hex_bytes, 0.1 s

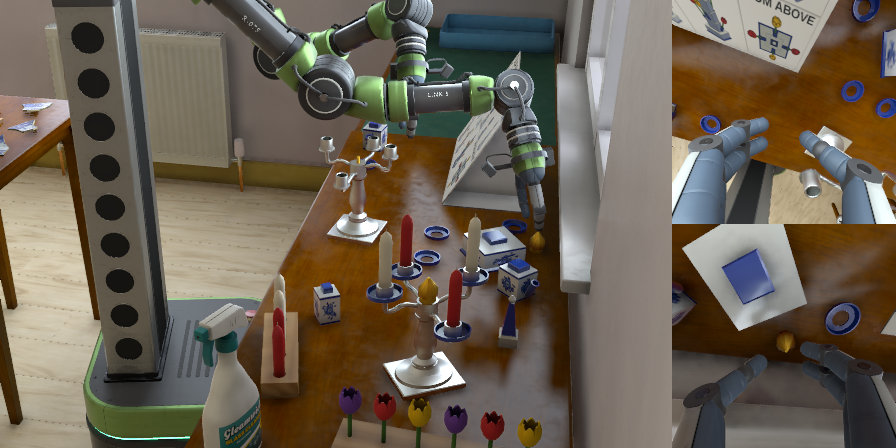R 373 778 1500, 21 98 1, -4 0 100, 37, tips 0 -27 146, 12 26 146, -12 26 146. L 148 680 1718, 0 100 0, 4 0 -100, 34, tips 0 26 145, 12 -25 147, -12 -25 147. Base. Camera 1578, 0 47 88, 100 0 0

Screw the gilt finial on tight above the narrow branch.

80180385D800800800B66800800800800800800800800800800800800800800800BBC800800800800800800800800800800800800
